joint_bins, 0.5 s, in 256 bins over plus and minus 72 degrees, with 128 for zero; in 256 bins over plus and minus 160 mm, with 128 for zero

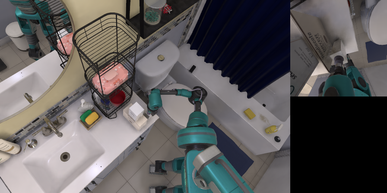R joints -29 59 46 123 -109 97 61, 223 -382 98, 8 2 -100, -78 -61 -8, 0. Torso joints 479. Camera 373 32 1288, -10 -40 -91, -99 -1 11

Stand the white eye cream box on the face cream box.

124 135 141 130 139 135 133 0 129
